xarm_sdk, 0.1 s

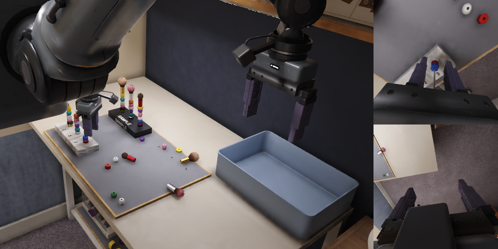R 344 -408 485, 0 0 -100, 0 -100 0, 94. L 337 335 94, 1 0 -100, -80 -61 -1, 38. Base. Camera -151 -746 792, 57 66 -49, 78 -62 7
right.set_servo_cartesian([344.3, -408.4, 485.0, -180.0, 0.0, 0.0])
right.set_gripper_position(850)
left.set_servo_cartesian([336.8, 335.2, 93.6, -179.7, -0.1, -52.7])
left.set_gripper_position(339)
base.move(0.0, 0.0, 0.0)

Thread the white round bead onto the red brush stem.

right.set_servo_cartesian([344.4, -408.6, 485.2, -180.0, 0.0, 0.0])
left.set_servo_cartesian([358.2, 305.5, 94.1, -179.7, -0.1, -43.3])
base.move(0.0, 0.2, 0.0)
